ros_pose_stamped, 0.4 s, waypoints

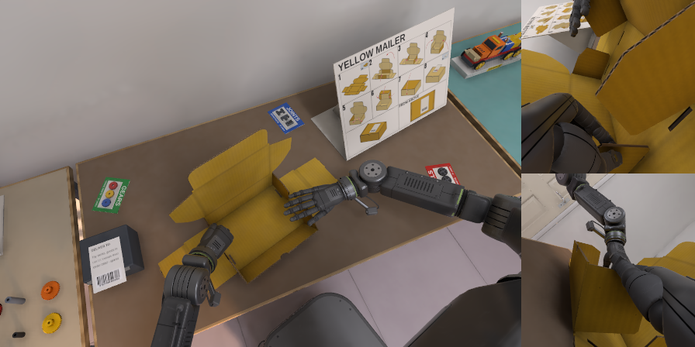R 405 -132 31, 22 59 -78, 13 78 62, 24, tips 46 87 63, 22 119 84, 3 129 85, -15 121 82, -33 103 71. L 485 96 46, 48 0 -88, -17 98 -9, 0, tips 13 -34 103, 14 -43 104, 5 -38 53, -8 -36 47, -18 -35 43. Base. Camera 245 107 793, 39 -25 -89, -58 -81 -3
right_pose: {position: {x: 0.4052, y: -0.1320, z: 0.0307}, orientation: {x: 0.097, y: 0.938, z: 0.321, w: 0.085}}
right_gripper: {position: 0.0239}
right_thumb: {thumb_x: 0.0464, thumb_y: 0.0872, thumb_z: 0.0626}
right_index: {index_x: 0.0223, index_y: 0.1185, index_z: 0.0841}
right_middle: {middle_x: 0.0032, middle_y: 0.1291, middle_z: 0.0853}
right_ring: {ring_x: -0.0148, ring_y: 0.1211, ring_z: 0.0819}
right_little: {little_x: -0.0334, little_y: 0.1031, little_z: 0.0710}
left_pose: {position: {x: 0.4852, y: 0.0964, z: 0.0463}, orientation: {x: -0.096, y: 0.964, z: -0.023, w: 0.249}}
left_gripper: {position: 0.0000}
left_thumb: {thumb_x: 0.0125, thumb_y: -0.0343, thumb_z: 0.1027}
left_index: {index_x: 0.0141, index_y: -0.0433, index_z: 0.1040}
left_middle: {middle_x: 0.0054, middle_y: -0.0378, middle_z: 0.0530}
left_ring: {ring_x: -0.0082, ring_y: -0.0358, ring_z: 0.0471}
left_little: {little_x: -0.0181, little_y: -0.0347, little_z: 0.0428}
base: {forward: 0.0000, left: 0.0000, turn_left: 0.000}

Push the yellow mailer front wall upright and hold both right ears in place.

right_pose: {position: {x: 0.4333, y: -0.1296, z: 0.0289}, orientation: {x: 0.082, y: 0.942, z: 0.323, w: 0.044}}
right_gripper: {position: 0.0243}
right_thumb: {thumb_x: 0.0469, thumb_y: 0.0871, thumb_z: 0.0627}
right_index: {index_x: 0.0224, index_y: 0.1206, index_z: 0.0809}
right_ring: {ring_x: -0.0148, ring_y: 0.1213, ring_z: 0.0825}
right_little: {little_x: -0.0335, little_y: 0.1034, little_z: 0.0706}
left_pose: {position: {x: 0.4854, y: 0.0963, z: 0.0448}, orientation: {x: -0.096, y: 0.964, z: -0.023, w: 0.247}}
left_thumb: {thumb_x: 0.0221, thumb_y: -0.0594, thumb_z: 0.0886}
left_index: {index_x: 0.0197, index_y: -0.0187, index_z: 0.0882}
left_middle: {middle_x: 0.0054, middle_y: -0.0378, middle_z: 0.0529}
left_ring: {ring_x: -0.0083, ring_y: -0.0351, ring_z: 0.0477}
left_little: {little_x: -0.0177, little_y: -0.0343, little_z: 0.0435}
base: {forward: 0.0001, left: -0.0001, turn_left: 0.000}
